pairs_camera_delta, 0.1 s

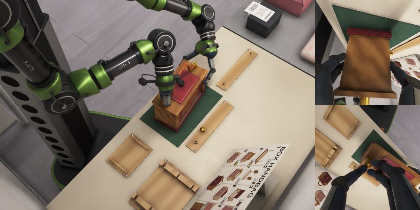R 30 -21 1234, 4 50 86, -11 -86 50, 3, tips 0 -9 145, 12 16 149, -12 6 146. L 146 -120 1415, -41 89 18, 84 45 -30, 94, tips 0 56 146, 12 -55 147, -12 -55 147. Base. Camera 2039, -4 -50 -86

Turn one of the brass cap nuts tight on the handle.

R: position x=+1 y=-2 z=-4 rotation rx=-1.2 ry=-11.8 rz=-20.1 grip=-1 thumb thumb_x=+0 thumb_y=+0 thumb_z=+0 index index_x=+0 index_y=-3 index_z=-1 middle middle_x=+0 middle_y=+0 middle_z=+0 | L: position x=+0 y=+0 z=+0 grip=-14 thumb thumb_x=+0 thumb_y=-11 thumb_z=+1 index index_x=+0 index_y=+9 index_z=+1 middle middle_x=+0 middle_y=+9 middle_z=+1 | base forward=+0 left=+0 turn_left=+0.0
